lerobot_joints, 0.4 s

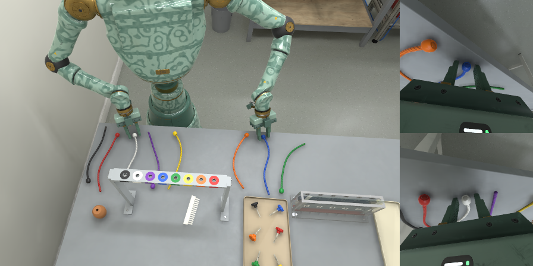R joints 3 42 -60 114 18 -71 78, 283 -175 15, 43 10 -90, -21 98 1, 36. L joints 16 63 -59 94 34 -45 81, 377 429 15, 43 11 -89, -24 97 0, 36. Torso joints 442. Base. Camera 960 49 1109, -51 7 -86, 14 99 0
{"right_j1.pos": 3.5, "right_j2.pos": 42.5, "right_j3.pos": -60.2, "right_j4.pos": 113.8, "right_j5.pos": 17.6, "right_j6.pos": -70.8, "right_j7.pos": 77.9, "right_grip.pos": 33, "left_j1.pos": 16.3, "left_j2.pos": 63.3, "left_j3.pos": -59.3, "left_j4.pos": 93.7, "left_j5.pos": 33.6, "left_j6.pos": -45.1, "left_j7.pos": 81.5, "left_grip.pos": 33, "t1.pos": 442.3, "forward.pos": 0.0, "left.pos": 0.0, "turn_left.pos": 0.0}

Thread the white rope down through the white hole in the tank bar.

{"right_j1.pos": 3.5, "right_j2.pos": 42.4, "right_j3.pos": -60.2, "right_j4.pos": 113.8, "right_j5.pos": 17.6, "right_j6.pos": -70.8, "right_j7.pos": 77.9, "right_grip.pos": 0, "left_j1.pos": 16.4, "left_j2.pos": 63.3, "left_j3.pos": -59.3, "left_j4.pos": 93.6, "left_j5.pos": 33.6, "left_j6.pos": -45.1, "left_j7.pos": 81.4, "left_grip.pos": 0, "t1.pos": 442.3, "forward.pos": 0.0, "left.pos": 0.0, "turn_left.pos": 0.0}
